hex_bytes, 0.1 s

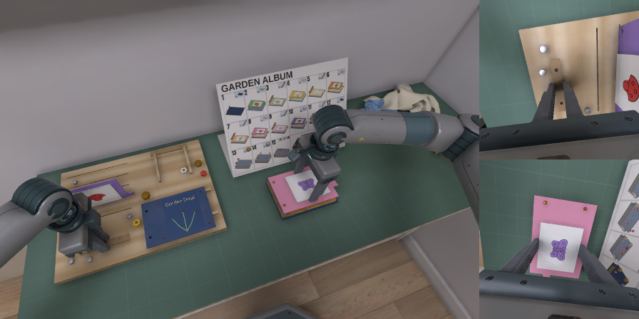R 208 670 380, 1 100 0, -32 0 95, 89. L -355 692 208, 0 100 0, -33 0 94, 19. Base. Camera 1522, 1 82 57, 100 -1 0

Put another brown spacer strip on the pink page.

7FF803814800800800748800800800800800800FFF800800800
